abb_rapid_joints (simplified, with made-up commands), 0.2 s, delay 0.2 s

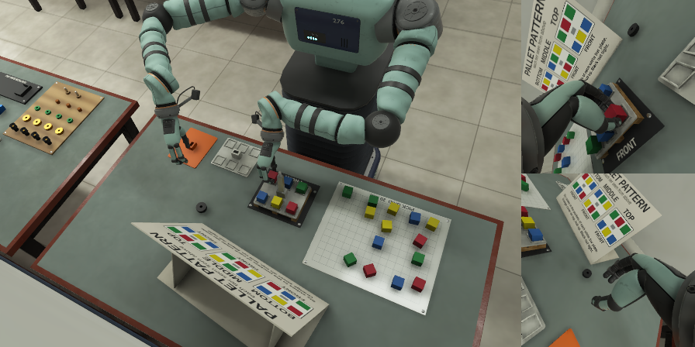R joints 62 75 -49 104 95 -64 45, 561 -250 148, -5 14 -99, 94 34 0, 38, tips 13 14 104, 18 65 105, 3 64 105. L joints 80 20 -76 98 77 -124 130, 482 -27 52, 1 21 -98, -100 1 -1, 20, tips 13 -23 104, 17 -56 105, 3 -56 106. Torso joints 205. Base. Camera 1024 313 1008, -46 -32 -83, -43 89 -11
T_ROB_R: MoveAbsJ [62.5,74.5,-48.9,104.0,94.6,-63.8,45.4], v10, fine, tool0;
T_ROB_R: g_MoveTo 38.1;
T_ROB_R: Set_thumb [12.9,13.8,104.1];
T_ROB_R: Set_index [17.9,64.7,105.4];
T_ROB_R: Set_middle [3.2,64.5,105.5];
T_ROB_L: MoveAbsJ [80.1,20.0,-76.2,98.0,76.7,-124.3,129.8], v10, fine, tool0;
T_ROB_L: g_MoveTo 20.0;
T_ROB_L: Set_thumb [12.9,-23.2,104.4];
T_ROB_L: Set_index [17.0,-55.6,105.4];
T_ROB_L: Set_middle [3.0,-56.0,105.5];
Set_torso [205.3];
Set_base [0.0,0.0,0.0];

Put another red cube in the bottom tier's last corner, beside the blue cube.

T_ROB_R: MoveAbsJ [62.5,74.5,-48.9,103.9,94.6,-63.8,45.3], v10, fine, tool0;
T_ROB_R: g_MoveTo 38.4;
T_ROB_R: Set_thumb [13.0,13.8,104.1];
T_ROB_R: Set_index [17.9,64.7,105.3];
T_ROB_R: Set_middle [3.3,64.5,105.4];
T_ROB_L: MoveAbsJ [79.5,19.7,-76.6,97.5,75.4,-123.3,129.2], v20, fine, tool0;
T_ROB_L: g_MoveTo 5.0;
T_ROB_L: Set_thumb [14.6,-39.1,99.4];
T_ROB_L: Set_index [17.2,-43.5,101.4];
T_ROB_L: Set_middle [3.4,-51.3,103.2];
Set_base [0.0,0.1,0.0];
